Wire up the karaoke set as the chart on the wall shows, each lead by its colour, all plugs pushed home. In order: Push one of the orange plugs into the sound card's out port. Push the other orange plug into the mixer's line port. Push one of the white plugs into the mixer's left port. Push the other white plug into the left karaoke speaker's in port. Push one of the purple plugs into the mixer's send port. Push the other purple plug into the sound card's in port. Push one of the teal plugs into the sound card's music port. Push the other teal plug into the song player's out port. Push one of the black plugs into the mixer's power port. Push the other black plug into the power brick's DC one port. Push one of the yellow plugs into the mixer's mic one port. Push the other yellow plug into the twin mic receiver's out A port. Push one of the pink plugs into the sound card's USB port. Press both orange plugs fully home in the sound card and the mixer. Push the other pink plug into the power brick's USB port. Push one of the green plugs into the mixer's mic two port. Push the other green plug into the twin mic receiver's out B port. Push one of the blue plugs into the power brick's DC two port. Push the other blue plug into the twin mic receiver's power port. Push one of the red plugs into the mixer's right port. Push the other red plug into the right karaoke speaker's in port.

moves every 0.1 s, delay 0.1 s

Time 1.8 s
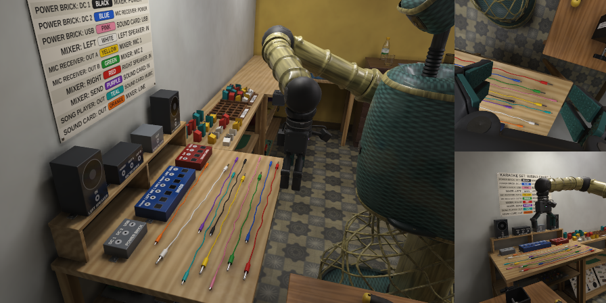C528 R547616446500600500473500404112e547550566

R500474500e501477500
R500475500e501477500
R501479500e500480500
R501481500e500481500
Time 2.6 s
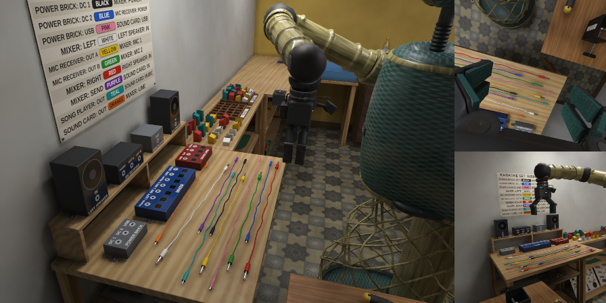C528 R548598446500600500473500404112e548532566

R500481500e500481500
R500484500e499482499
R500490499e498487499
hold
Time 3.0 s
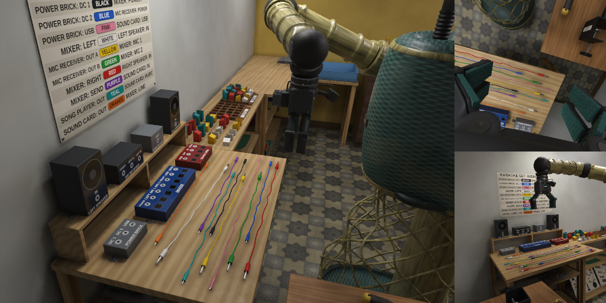C528 R548591446500600500473500404112e548524566

hold
hold
hold
hold
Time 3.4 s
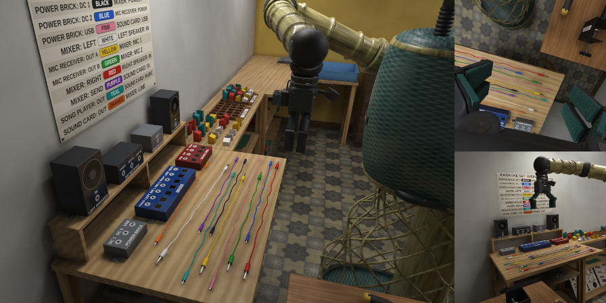C528 R547590446500600500473500404112e547523566

R500500500 B501500504
B505500515
B510500531
R499501499 B515501546
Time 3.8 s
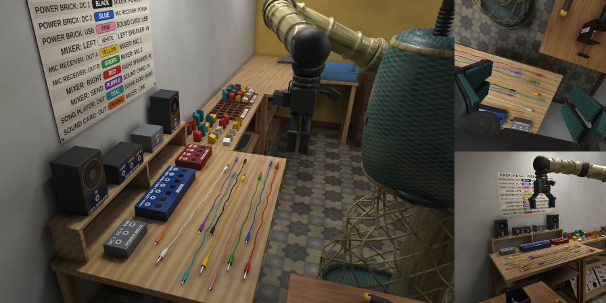C528 R548590443500600499476499403112e545523564

R500501498 B519501558
B521501565
R500499499 B522501569
B523502570
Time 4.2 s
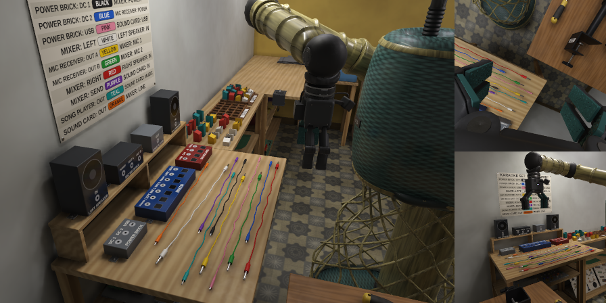C528 R552590426500600500491500400112e530523544

B522501566
B519501557
B514501545
B510501530
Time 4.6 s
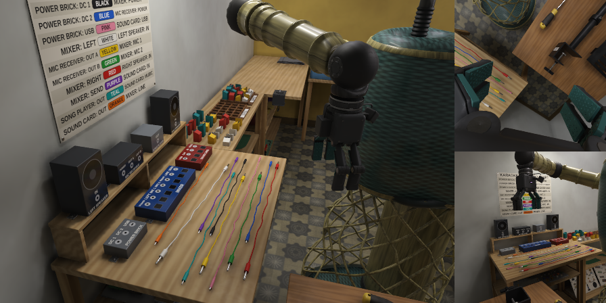C528 R561590404500600500512500401112e516523518

R501499502 B505500514
R499500502
hold
hold
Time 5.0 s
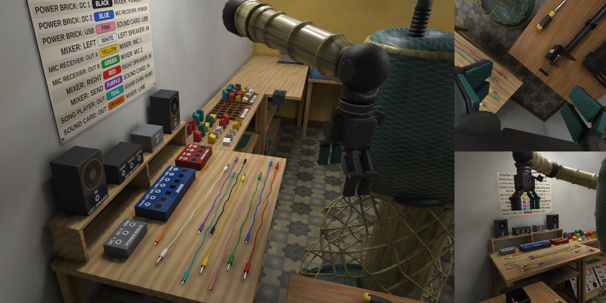C528 R563590401500600500516500401112e513523510

hold
hold
hold
hold
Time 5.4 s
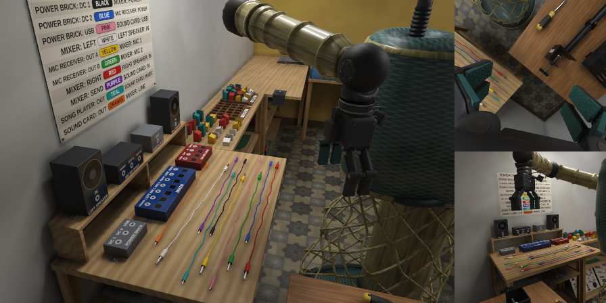C528 R563590401500600500516500401112e513523511

hold
hold
R490506506500502500460
R478513512499504499460
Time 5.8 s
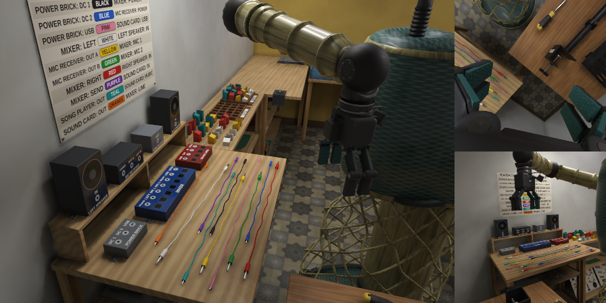C528 R563591402500600500515500401112e513523511

R466519518499508498460
R459523523499512497460
R455526524498515497461
R454526524497517496500
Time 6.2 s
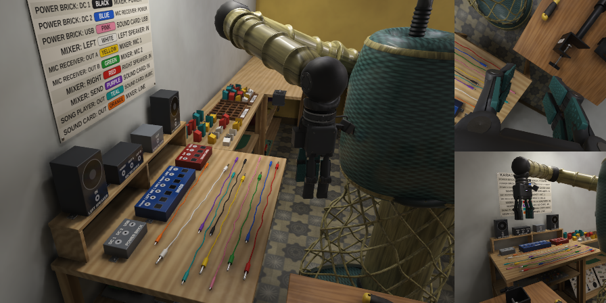C528 R550598408503600498504498400058e507528522

R455526524495519496500
R455526524494519496500
R456525524493520495500
R456525523493522495500
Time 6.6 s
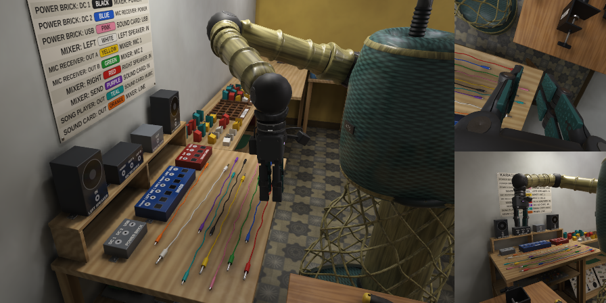C528 R527611419508599489473491404034e499537540

R457524522492523495500
R459524521490523494500
R459523521489524494500
R459524522489525494500
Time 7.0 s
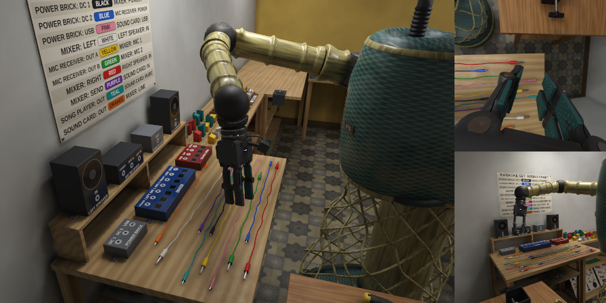C528 R509622428511596473441484421034e496548561

R459523521489525494500
R459523520489525494500
R459523521489525494500
R458524521488526494500e507527540
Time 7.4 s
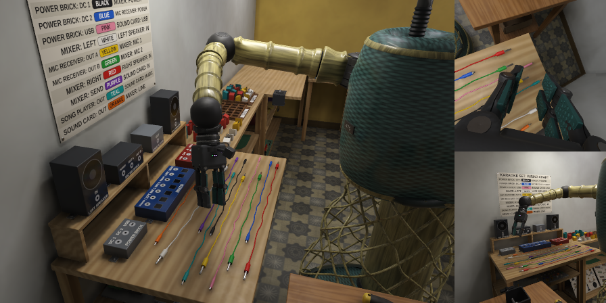C528 R493630436507590457418481447034e496559580

R457525521488526494500e508529537
R457525521489525494500e508527532
R456527522489525493500
R457529521489525493500
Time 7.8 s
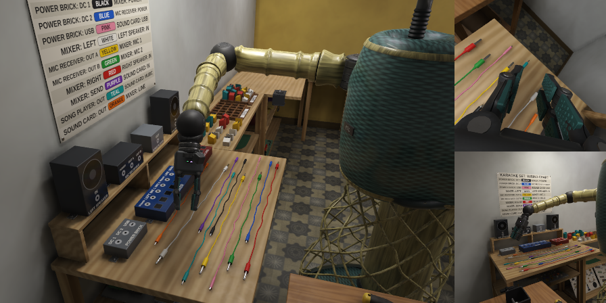C528 R471642447495580440402485489034e499571595

R459535521490524494500
R462536519491521494500
R469538515493516495500e505530507
R478538511495511497500e504529503
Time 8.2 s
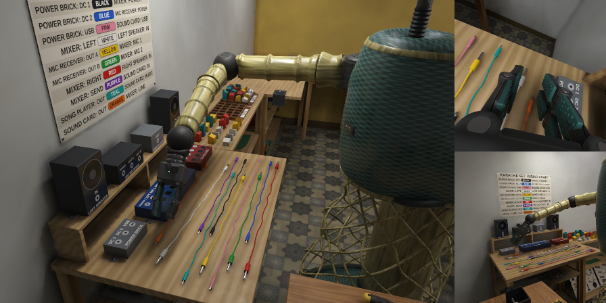C528 R454658455482573434403497523034e501582603

R488532505497506499500e502521499
R494526502e501516497
R498514499
hold
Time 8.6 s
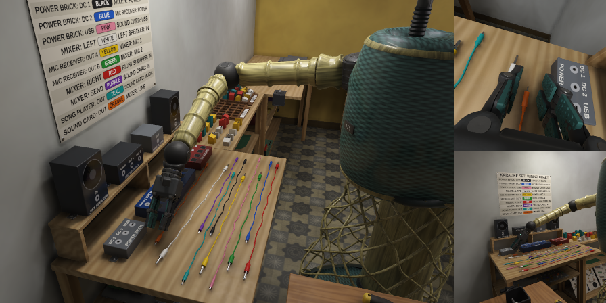C528 R449670458479571432405500530034e503591603

hold
hold
hold
hold
R499505500500499500483
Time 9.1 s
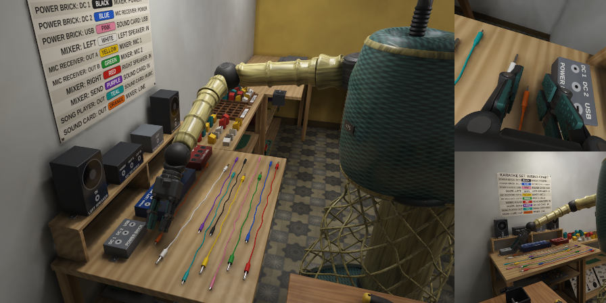C528 R449671458478570432405500530034e503592603

R498510501500497500500
R498514501500497500500
R498515501500497500500
R500514500
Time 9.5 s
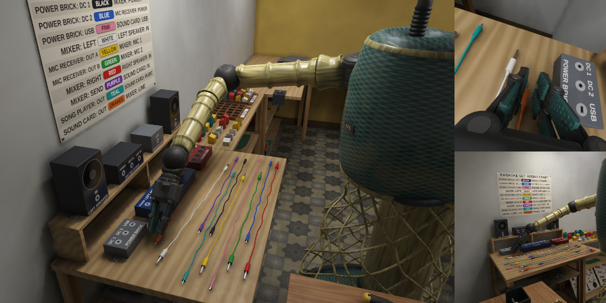C528 R448675458481571432404500527017e503594602

R500511500
R500509500
R500507500
R500504499
